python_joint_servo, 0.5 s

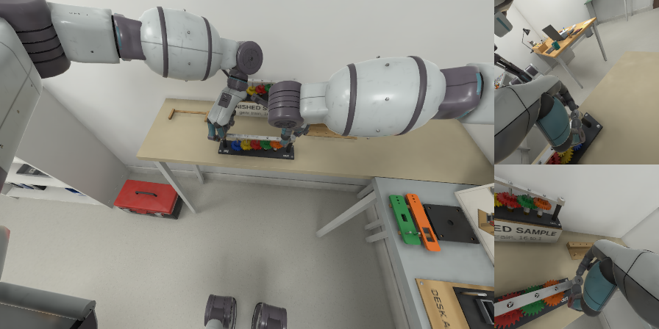R joints 116 34 -107 119 51 -99 129, 648 -84 79, 0 0 -100, 76 -65 0, 11, tips 25 35 133, 26 77 136, 9 56 79. L joints 119 33 -109 93 113 -101 -142, 633 159 79, 1 0 -100, 94 -34 1, 10, tips 25 -37 133, 26 -78 135, 9 -56 79. Torso joints 437. Base. Camera 205 11 577, 53 8 -84, 15 -99 0
right.servo_j([2.025, 0.589, -1.861, 2.084, 0.896, -1.725, 2.247])
right.gripper.move(0.011)
right.move_thumb(0.025, 0.035, 0.133)
right.move_index(0.026, 0.077, 0.136)
right.move_middle(0.009, 0.056, 0.079)
left.servo_j([2.083, 0.577, -1.909, 1.631, 1.979, -1.755, -2.472])
left.gripper.move(0.010)
left.move_thumb(0.025, -0.037, 0.133)
left.move_index(0.026, -0.078, 0.135)
left.move_middle(0.009, -0.056, 0.079)
torso.move(0.437)
base.move(0.000, 0.000, 0.000)

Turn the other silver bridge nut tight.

right.servo_j([2.132, 0.798, -1.995, 2.160, 0.739, -1.056, 1.448])
right.gripper.move(0.019)
right.move_thumb(0.024, 0.030, 0.132)
right.move_index(0.026, 0.082, 0.135)
right.move_middle(0.009, 0.056, 0.080)
left.servo_j([2.057, 0.746, -1.870, 1.632, 2.203, -1.392, -1.837])
left.gripper.move(0.017)
left.move_thumb(0.026, -0.031, 0.134)
left.move_index(0.026, -0.082, 0.135)
left.move_middle(0.009, -0.055, 0.082)
torso.move(0.436)
